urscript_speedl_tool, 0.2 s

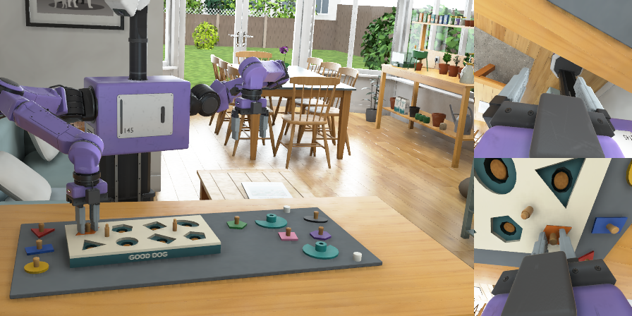R -366 600 1437, 0 100 0, -80 0 -61, 26. L 62 430 1878, 0 100 0, -88 0 -48, 94. Base. Camera 658, 1 26 96, 100 -5 0

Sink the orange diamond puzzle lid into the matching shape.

speedl(in_tool([0.000, 0.000, -0.019, 0.00, 0.00, 0.00]), a=5) # right
rq_move(184) # right
speedl(in_tool([0.000, 0.000, 0.000, 0.00, 0.00, 0.00]), a=5) # left
rq_move(0) # left
set_base([0.000, 0.000, 0.00])
